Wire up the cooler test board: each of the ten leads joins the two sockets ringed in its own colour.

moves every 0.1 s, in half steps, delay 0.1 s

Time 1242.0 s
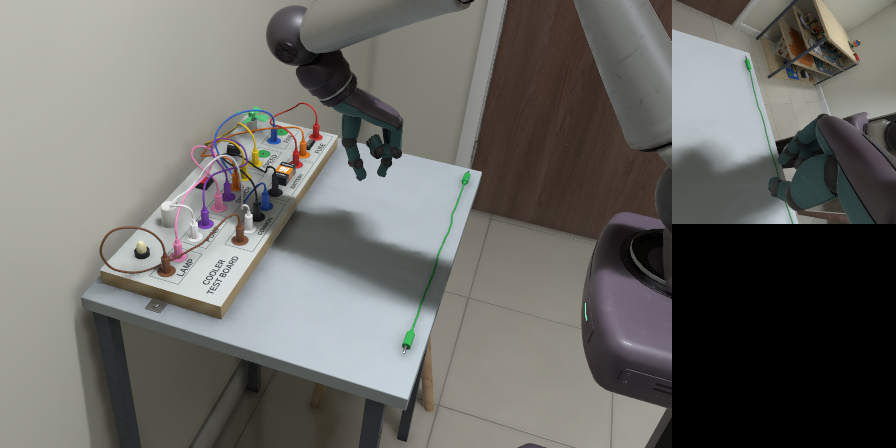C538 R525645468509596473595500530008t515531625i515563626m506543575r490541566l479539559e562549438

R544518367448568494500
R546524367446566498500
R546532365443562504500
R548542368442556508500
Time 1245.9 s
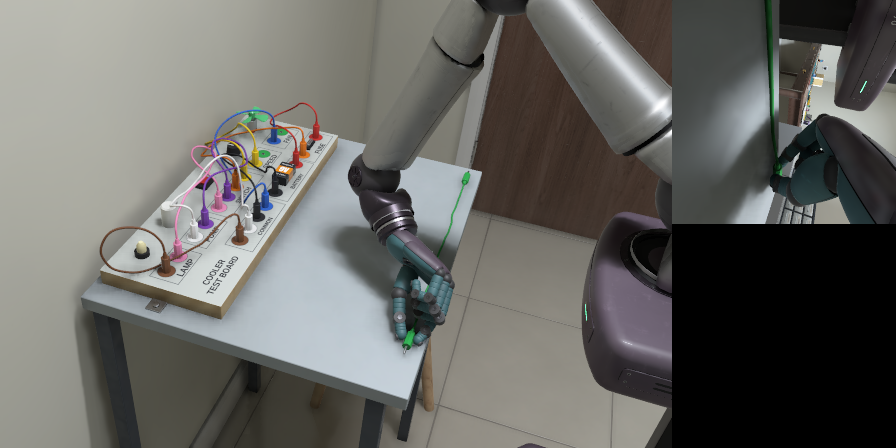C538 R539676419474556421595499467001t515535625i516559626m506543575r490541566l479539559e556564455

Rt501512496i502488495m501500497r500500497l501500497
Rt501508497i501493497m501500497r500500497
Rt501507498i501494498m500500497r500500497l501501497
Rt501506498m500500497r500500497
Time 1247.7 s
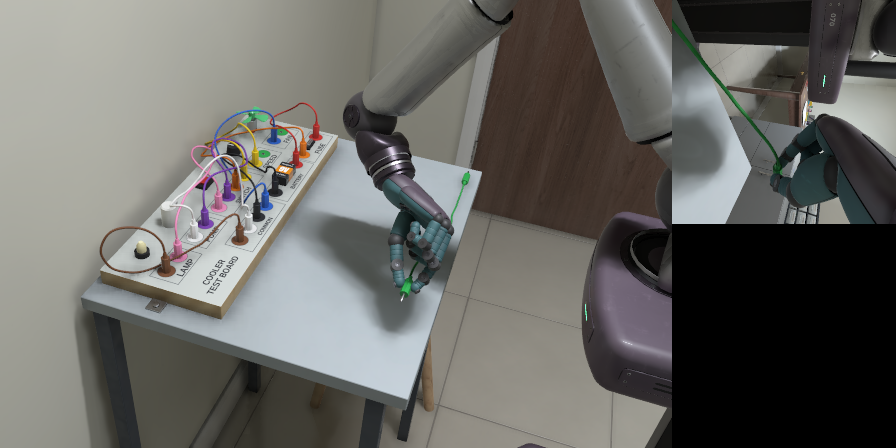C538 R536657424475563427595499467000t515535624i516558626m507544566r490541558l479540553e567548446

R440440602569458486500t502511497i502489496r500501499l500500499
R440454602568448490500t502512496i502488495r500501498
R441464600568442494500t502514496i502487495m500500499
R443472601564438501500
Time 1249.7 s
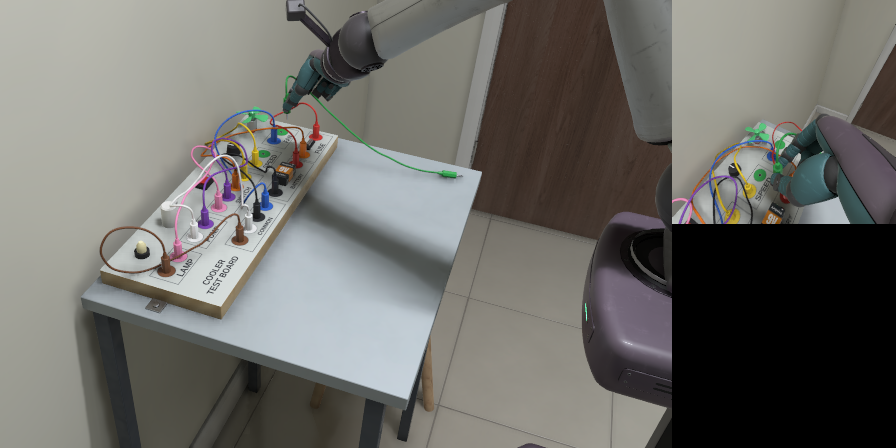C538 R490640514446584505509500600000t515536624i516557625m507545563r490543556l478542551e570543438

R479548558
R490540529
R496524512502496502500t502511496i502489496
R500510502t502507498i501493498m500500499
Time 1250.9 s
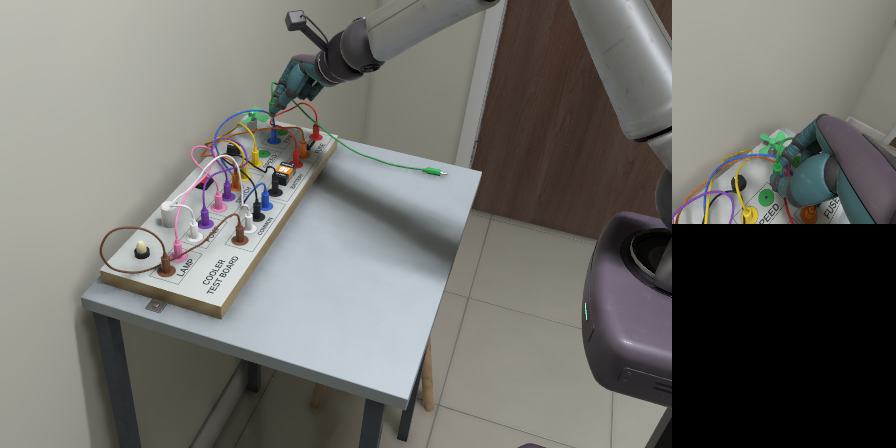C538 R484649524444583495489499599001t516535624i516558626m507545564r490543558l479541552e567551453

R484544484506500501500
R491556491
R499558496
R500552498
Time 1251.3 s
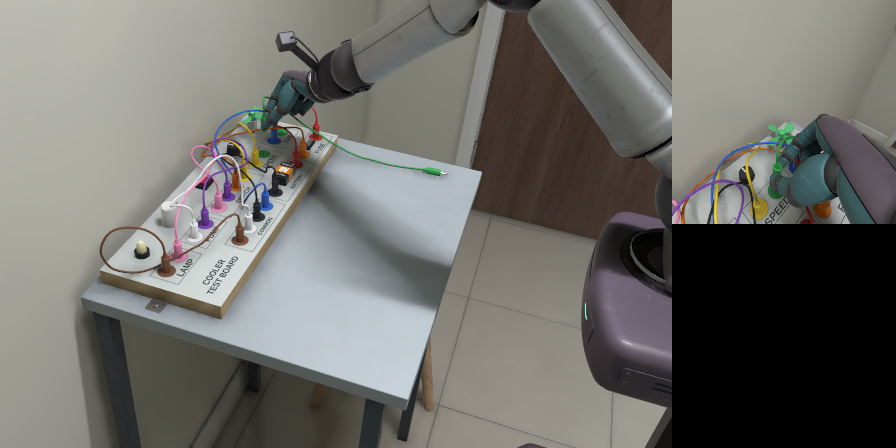C538 R481656521444583496489497599001t516535624i516558626m507545564r490543558l479541552e555557442

R502540500
hold
R502510500
Rt500507498i501493497m500499501
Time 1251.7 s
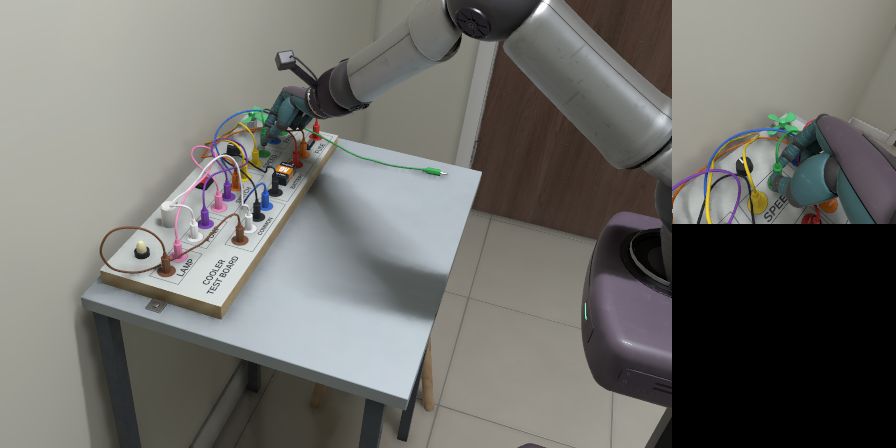C538 R481662521444583497489496599001t516535624i516558626m507545564r490543558l479541552e548565438

Rt500506499i501493498
hold
hold
R504502501498500502500t500508498i501492498
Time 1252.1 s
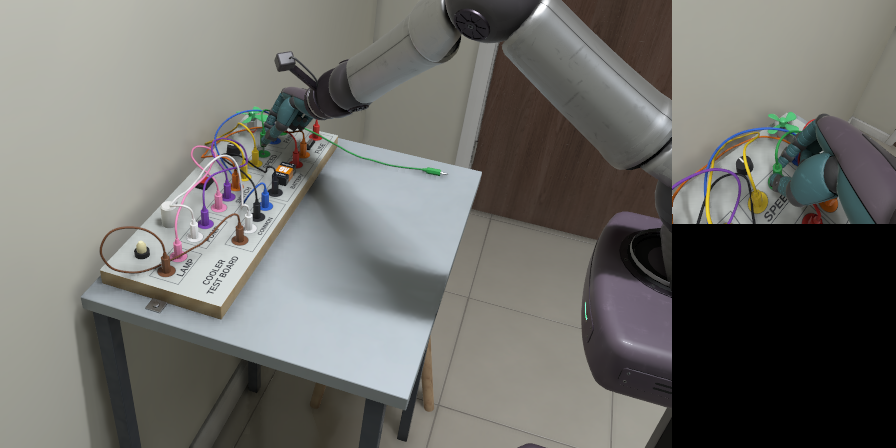C538 R481663521444583497489496599001t515535625i516558626m507544565r490543558l479541552e548565438

R502504500494500501500i502491497m500501499
R502504500493500503500t501509497r500500499
R502504500t501510497i502490497l500500499
R502506498t501511496i501488496m500500499
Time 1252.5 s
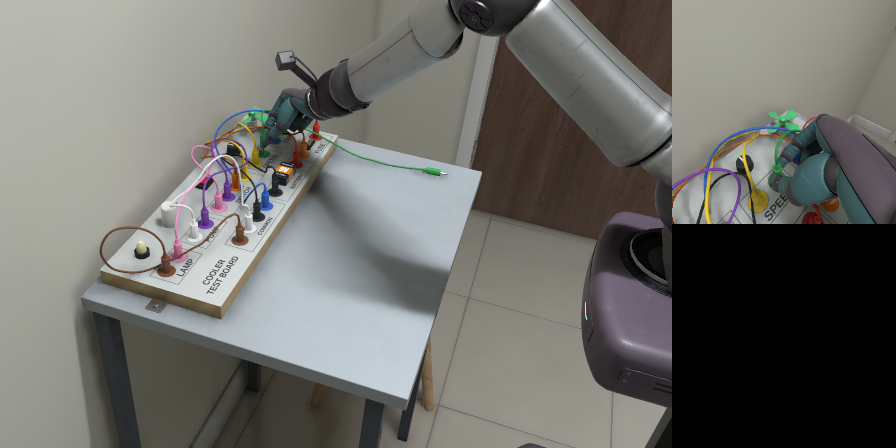C538 R481663521444583495489499599001t515535624i517557626m507545564r490543557l479541552e549564440

R502508498t501513496i501487495r500500499
R502510498t501515495i502485494
R502512500t502516495i503484494
R502512498t502518494i503482493m500500499
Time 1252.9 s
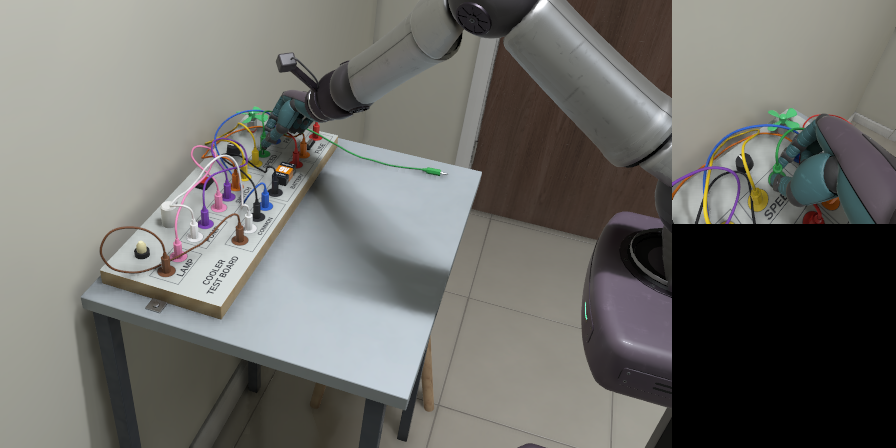C538 R481664521444582494489499599000t514536624i516557625m507545563r490543556l479542551e549565440

R502514498
R502514498498502500500
hold
hold
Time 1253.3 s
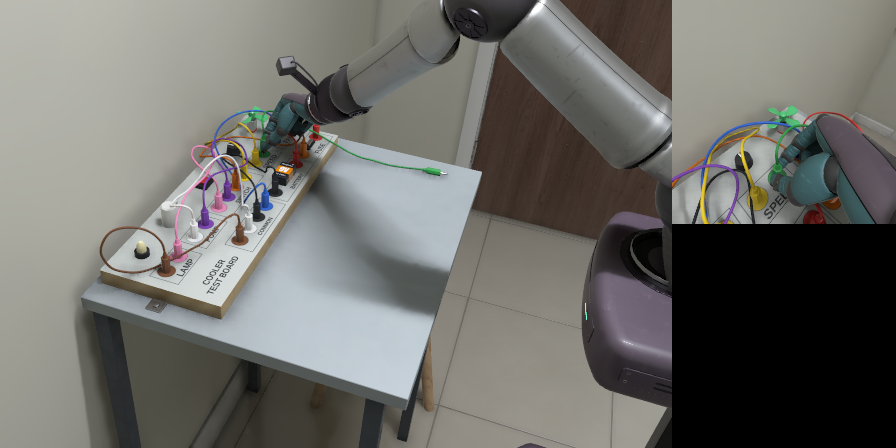C538 R481666522444582494489500599000t515536624i516556626m507545563r490543556l479542551e548566440

hold
hold
R502504498t502516494i503484494m500500501
Rt501508497i501493497m500501503r500499504l500500503
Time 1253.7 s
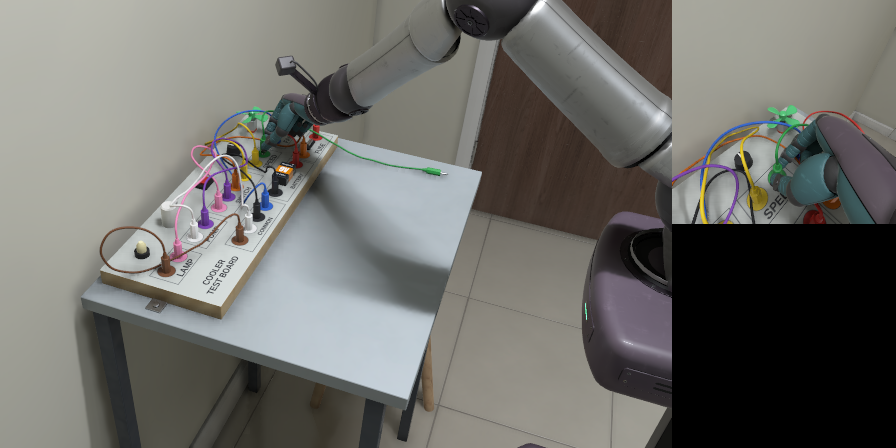C538 R481666522444582494489500599000t515536624i516556626m507545563r490543556l479542551e549566441

R502502498t500499499i500502499m499499508l501498507
R502502498500500500500t500495500i499506500m499498509r500499505l500499505
R502500500499500490500m500499507l500499503
R498494500501500478500i499504500m500499504r500500502l499499503
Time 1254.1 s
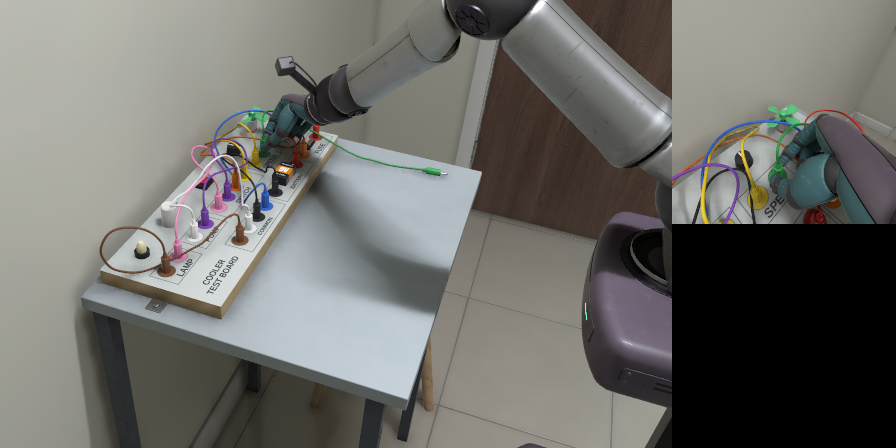C538 R481666521444583494489500599003t515534624i516560625m506544570r490541561l479540556e549566441

R495484503504502470500i500501500m500500502r500500502l499499504e576464600
R491474505506500462500r500500502l500499504e572478598
R490470502507500454500r500500502l500500504e551498576
R488470500506500448500l500500501e526514556
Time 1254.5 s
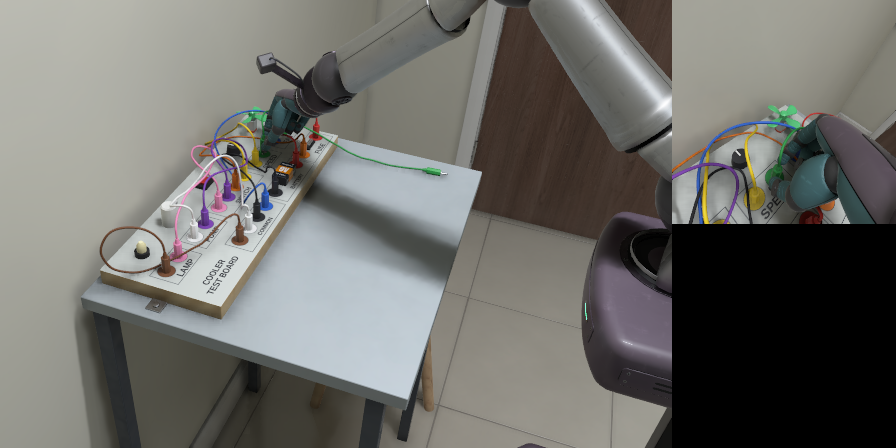C538 R480665522460591496489499599007t515531624i516563625m506543574r490541564l479539561e558561454

R490474497504500448500r500499501l500500499e501524533
R494482497502500462500
Rr500499501
hold
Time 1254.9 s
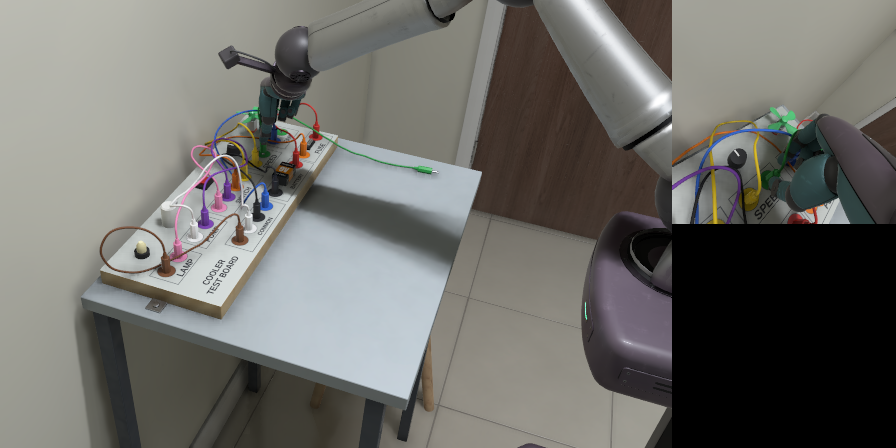C538 R480661522484599498489500599007t515531624i516563625m506543574r490540566l478539560e561563461

hold
hold
Rt500505500i500495500
hold
Ri501495500
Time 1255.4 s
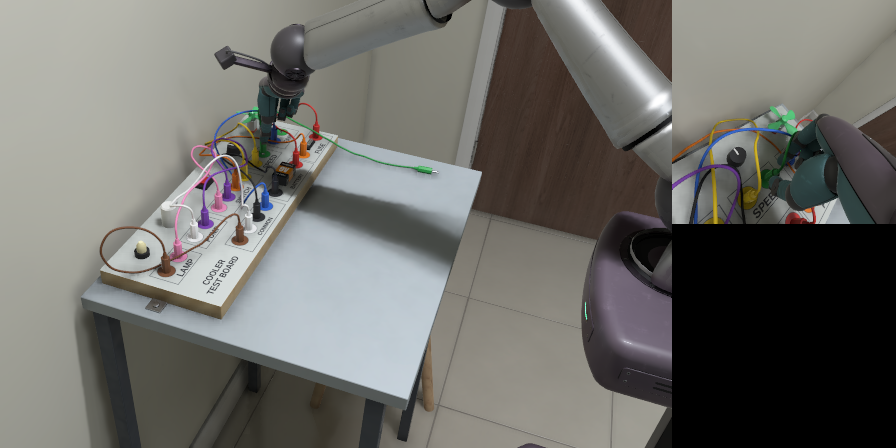C538 R480661522486599498489500599004t515533624i516560626m506543574r490540566l478539560e560564462

Rt500504500i501495500
Rt500504500i501495500
Rt500504500i500495500
Rt500501500
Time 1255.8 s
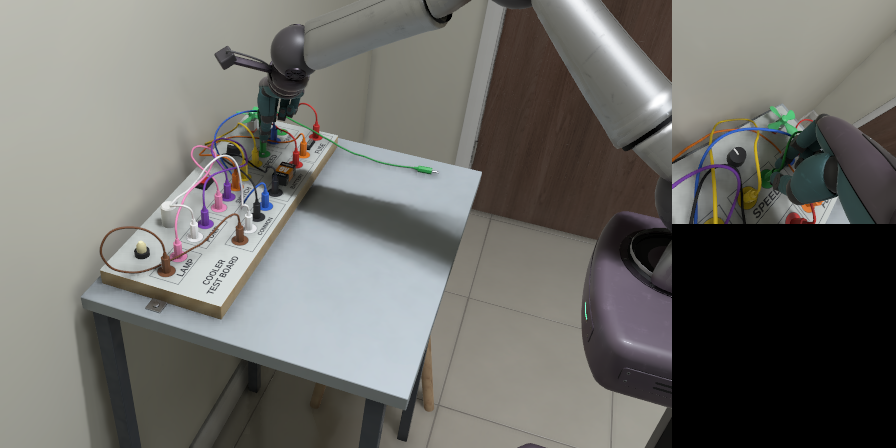C538 R480661522486599498489500599000t515537624i516555626m506543574r490540566l478539560e560564461

Rt500506498i501493498r500500499l501500499
Rt501511497i502488496m500500497r500500497l501500497
Rt501514496i502486495
R502500498m500500497r500500497l501500497
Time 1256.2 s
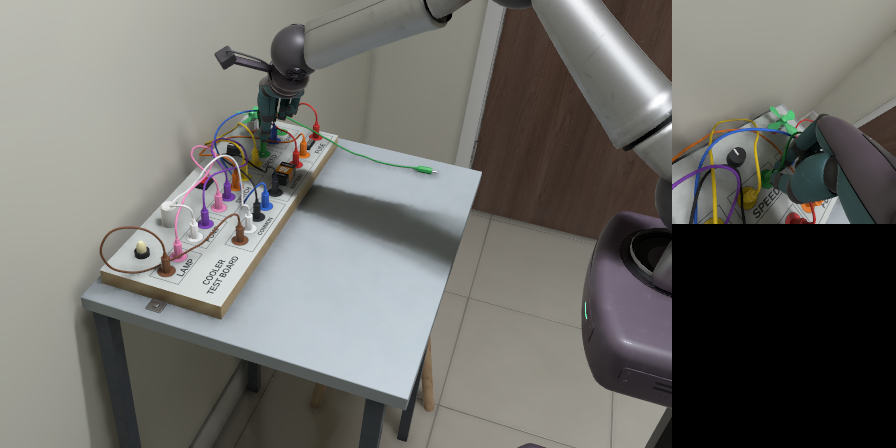C538 R480661522486599498489500599000t515538625i516553626m506543572r490540564l479539558e560564462

R502506498m500500497r500500497l501500497
R502512498t501514496m500500497r500500497
R502514498m500500497r500500497l500500498
Rt501514495m500500497r500500497l500500498
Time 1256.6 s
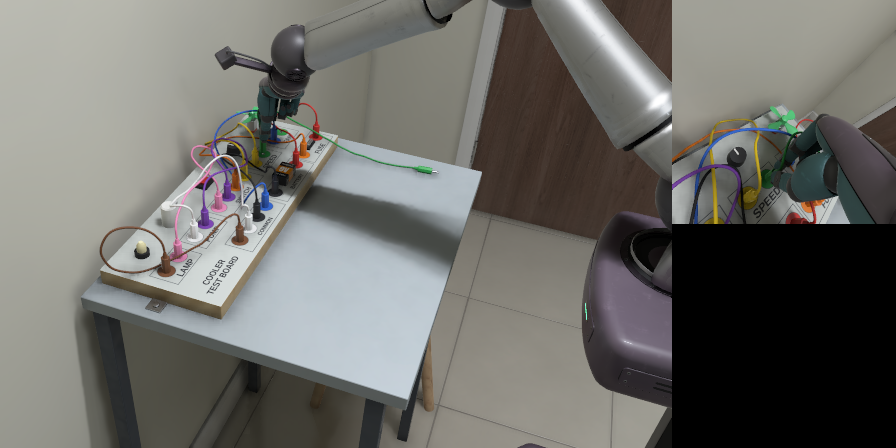C538 R480662522486599498489500599000t515538625i516553626m506543568r491540561l480539555e560564461

hold
Ri502485495m500500497r499501498l500501498
hold
hold
R504516499m500501498r500501499l500501499
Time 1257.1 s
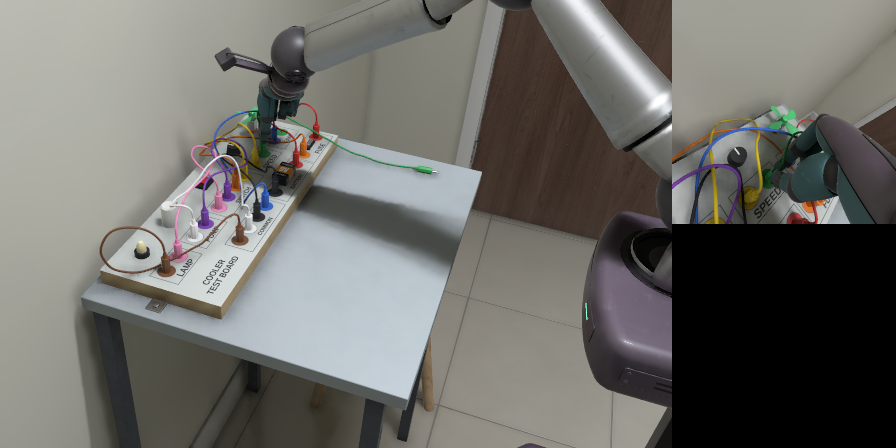C538 R480662522486599499489500599000t515538625i516553626m506543564r490540558l479540552e560564461

R502522498
R502530498
R502530498m500501500r500502499l500501499
R504534499
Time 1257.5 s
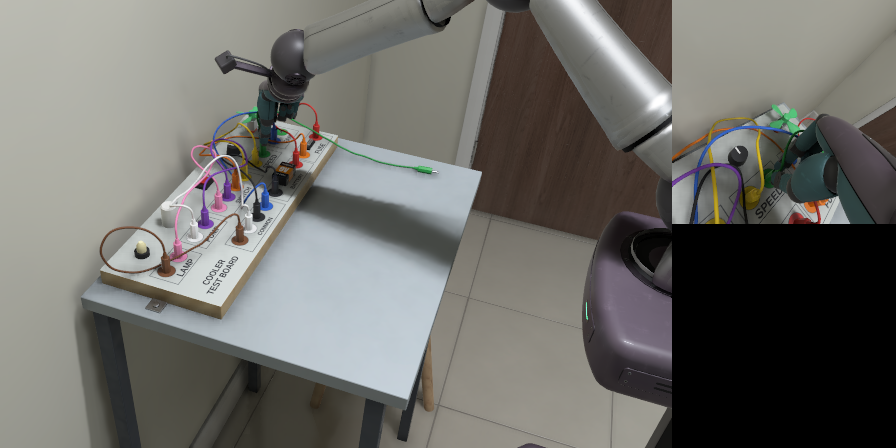C538 R479663522485599499489500599000t514538625i516552626m506544563r490541557l478541552e559565461

R504538499
hold
R504534499
R502520498
R503506496
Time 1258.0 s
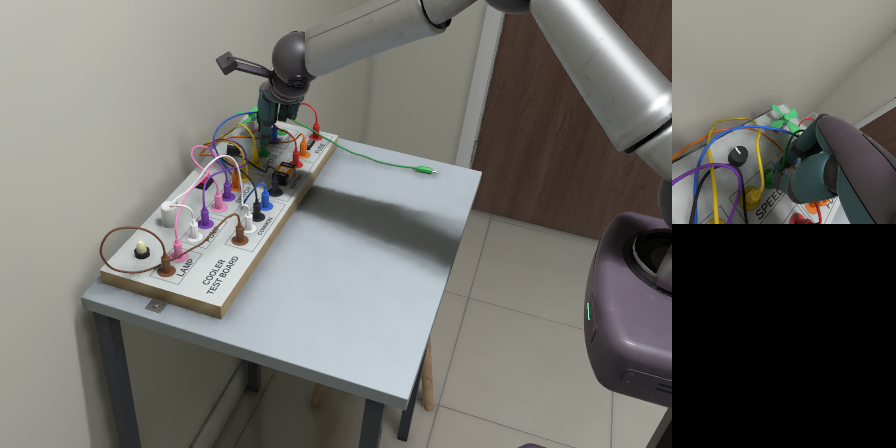C538 R479663522485599499489499599000t514537625i516552626m506545563r490543556l478542551e559565461

R503504496
hold
R504504499
hold
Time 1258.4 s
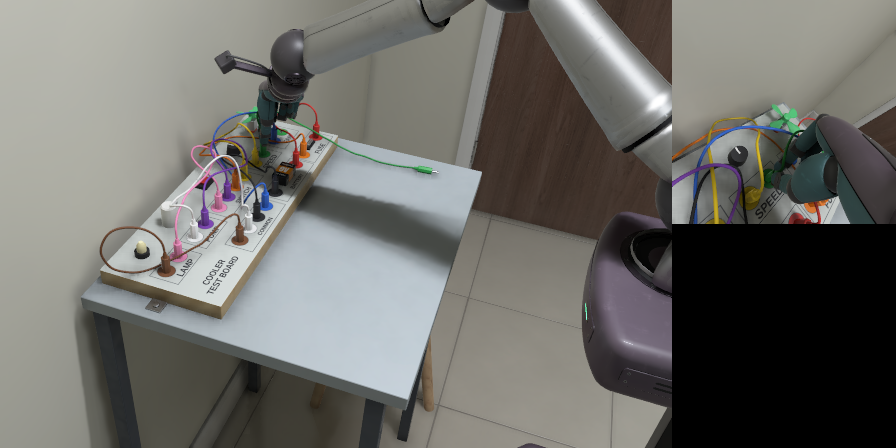C538 R480663522486599498489500599000t514537625i516552626m506545563r490543556l478542551e559565461

hold
R502498500
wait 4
Rt502512497i502491497m500499501r500500501l500500501
Rt501503498i500501499m500499505r500499504l501497503
Rt501495499i499509499m500498508r500498508l501498505
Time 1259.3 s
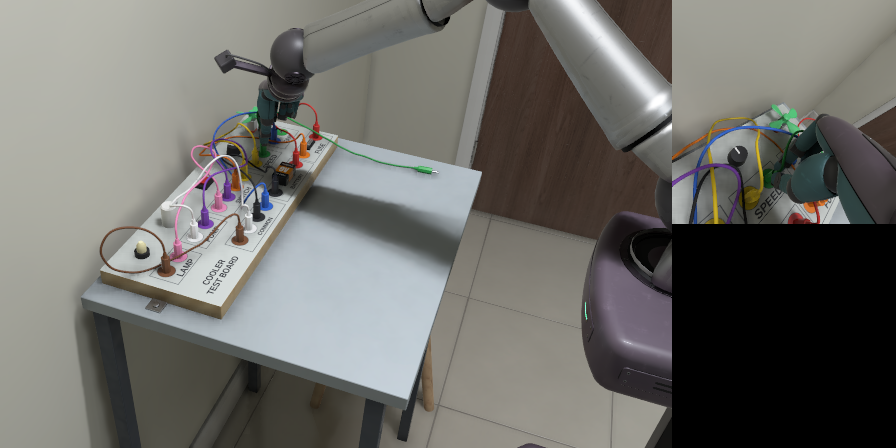C538 R480663522486599498489500599000t514537625i517552626m506545564r490543557l478541551e560565461

Rt501493499i499511499m500499508r500499505l501498507
Rt501493500i499510500m500498504
Rt500497500i499505500m500500502r500500502
R502498498i499501500m500501502
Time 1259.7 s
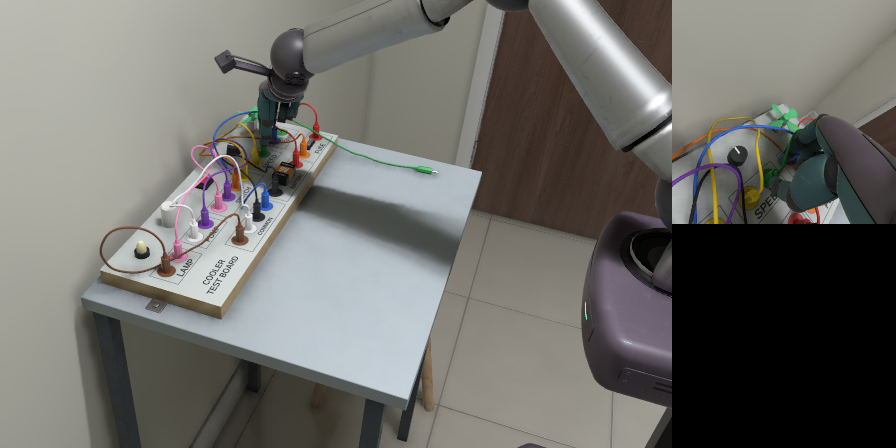C538 R480663522486599498489500599007t515531624i516562625m506543572r490541563l479539558e560565461

Rm500501502r500500502l500500501
R502490498r500500502
R504478499
R504454499r500499501
R506432499
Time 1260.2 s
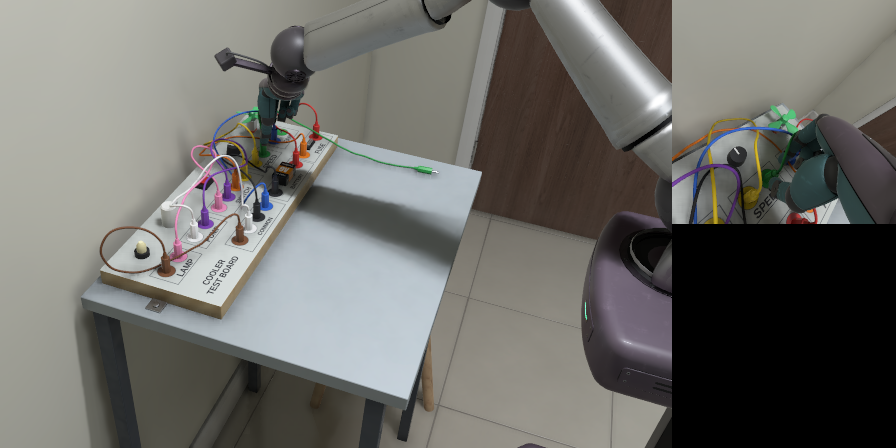C538 R480661522486599498489500599008t515530624i515564625m506543574r490541566l479539560e560564461

R506414499
R506410499
R504430499
R502458498
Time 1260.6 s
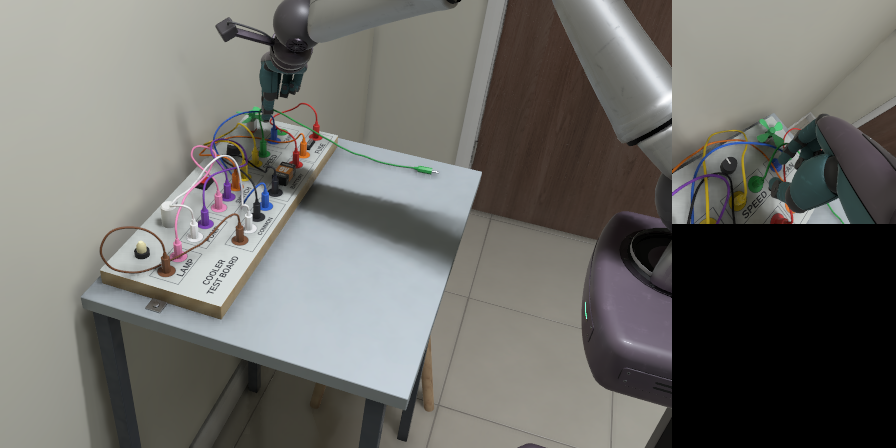C538 R480648522486599498489500599008t515530624i515564625m506543574r490540566l479539560e564558460

hold
hold
hold
hold
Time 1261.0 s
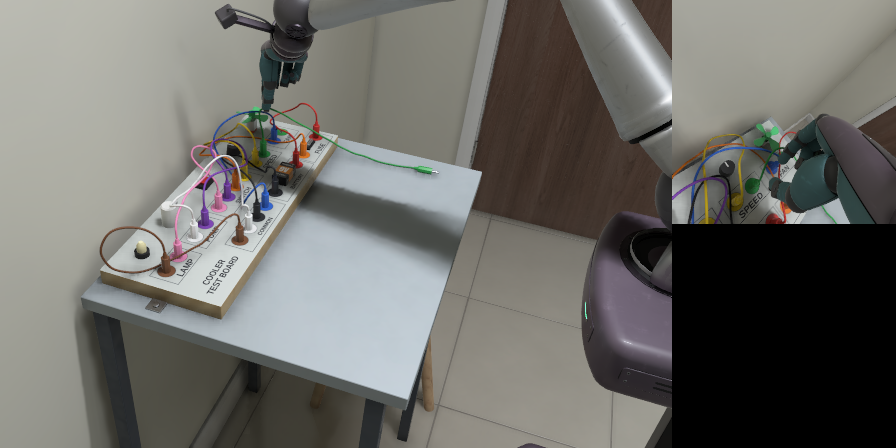C538 R480645522486599498489500599008t515530624i515564625m506543574r490540566l479539560e566557459

R516512500501500494500
R554544502504500474500
R617590505507500442500
R687622506510500408500
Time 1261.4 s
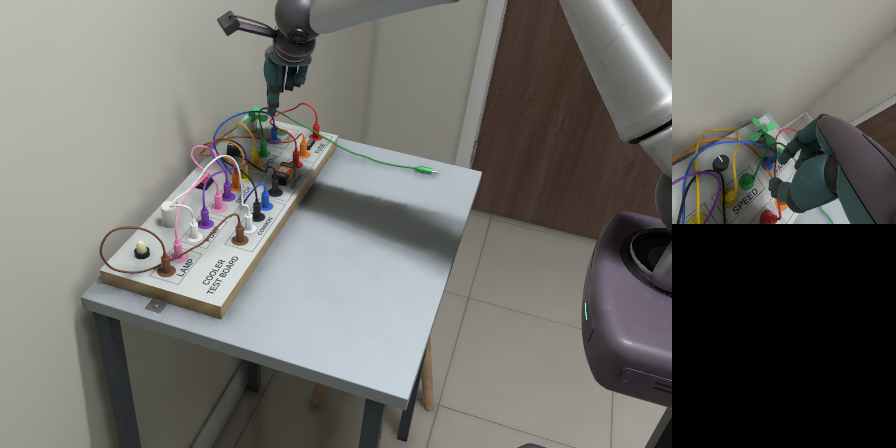C538 R485649522493600499489500599008t515530624i515564625m506543574r490540566l479539560e565557459

R746622506511502384500e449538476
R776590507513504371500e442542467
R768544503513506374500e443542463
R724506501512506393500e452536469
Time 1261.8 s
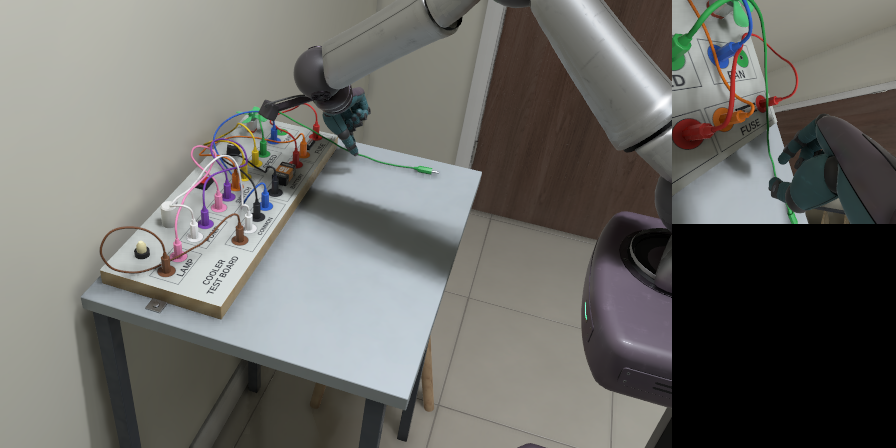C538 R519666524544590505490500599008t515530624i515564625m506543574r490540566l479539560e559561456

R654486499507506424500e467528477
R583484498504504458500
hold
R512496500
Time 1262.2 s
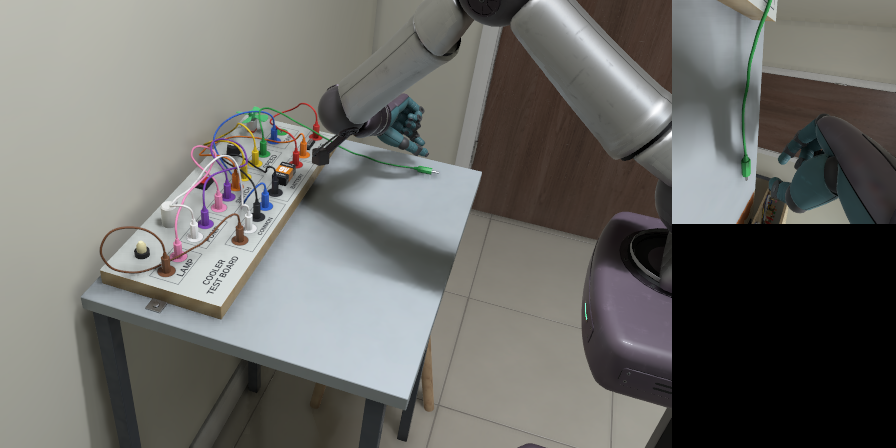C538 R551665524582557506493499600008t515530624i515564625m506543574r490540566l479539560e553566452

R504500501500500498500
R502500500
hold
R500502498
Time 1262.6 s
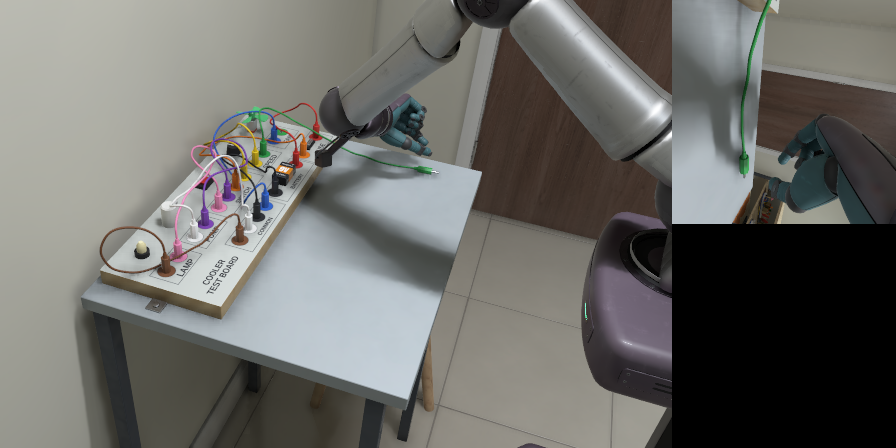C538 R551665524583556506493499600008t515530624i515564625m506543574r490540566l479539560e553566451

R500510498
R500522498
R502536500
R502536500
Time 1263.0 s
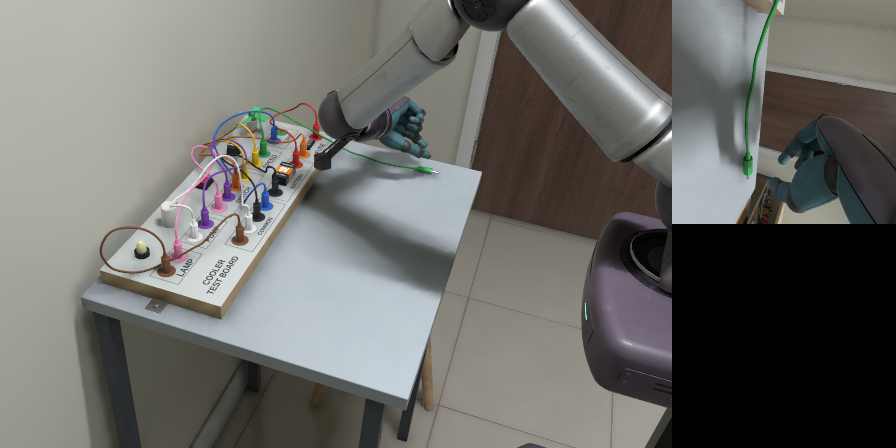C538 R551666524583556506493499600008t515530624i515564625m506543574r490540566l479539560e552567452

R502526500
hold
hold
hold
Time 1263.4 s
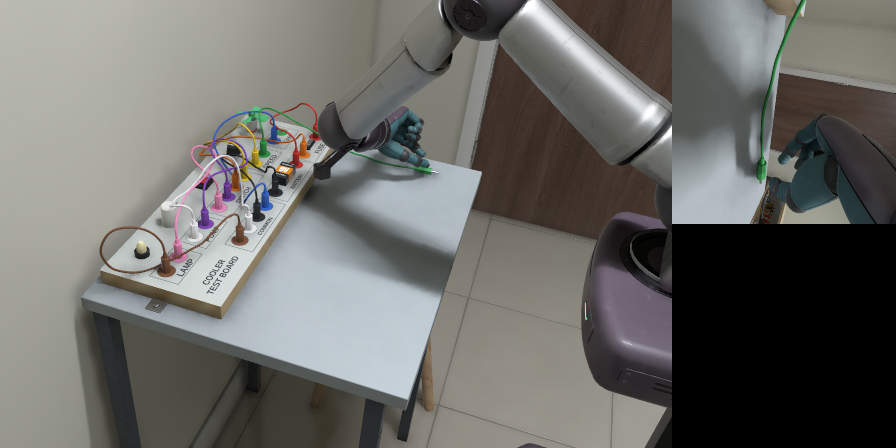C538 R551671524583556506493499600008t515530624i515564625m506543574r490540566l479539560e550571452

hold
R502502498
R502506498
R505510497
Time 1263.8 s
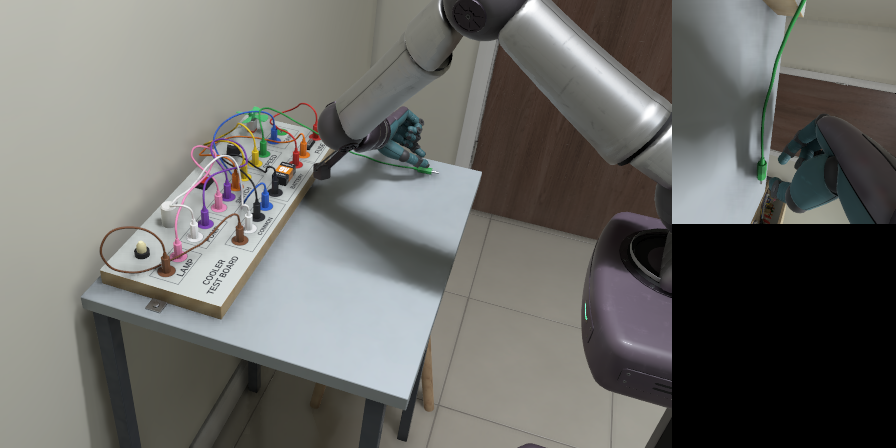C538 R551671524583556506493499600008t515530624i515564625m506543574r490540566l479539560e550571452

R504512499
R502514498
R502514498
R502516498
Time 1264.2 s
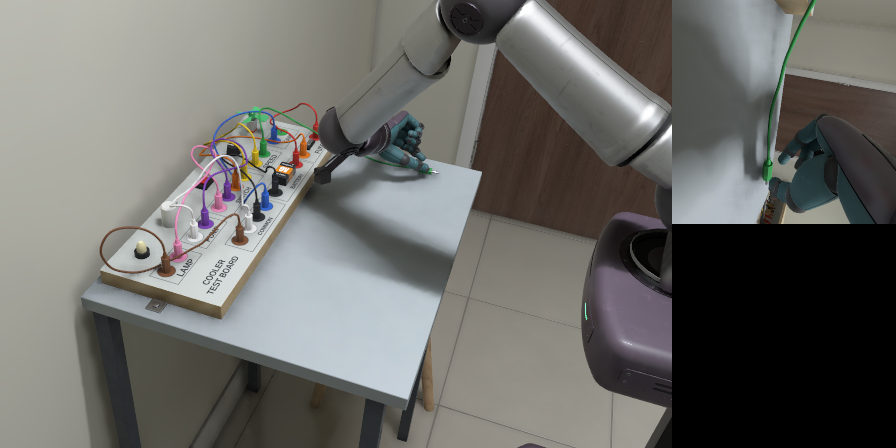C538 R551673524583556506493499600008t515530624i515564625m506543574r490540566l479539560e549572453

R502514498
R502514500
R500512500502500500500
R502510500
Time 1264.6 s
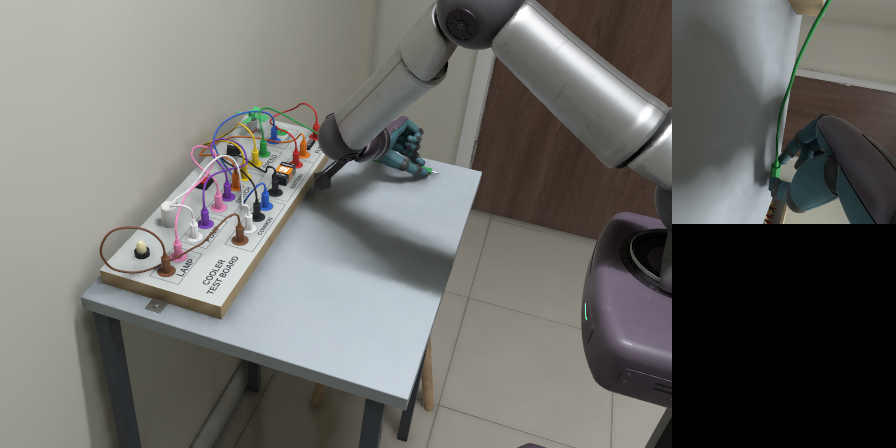C538 R551676523583556506493499600008t515530624i515564625m506543574r490540566l479539560e549574453

hold
hold
R502498500t501502500i500498500
Rt502507499i501494499m500500498r500500498l500501498
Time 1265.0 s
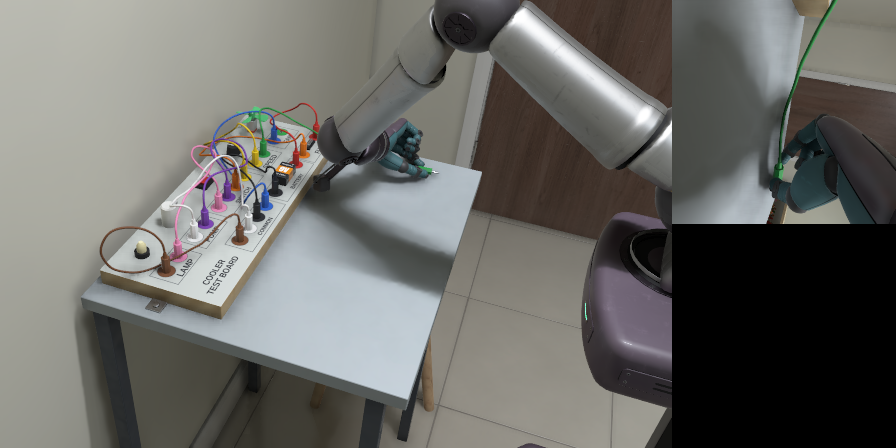C538 R551677524583556507493498600008t514530624i515564625m506543574r490540566l479539560e548575453

Rt502511497i502490497m500500497r500500497l501500497
Rt502510497i502490497m500500497l501501497
R502500498m500500497r500500497l501501497
Rm500500497r500500497
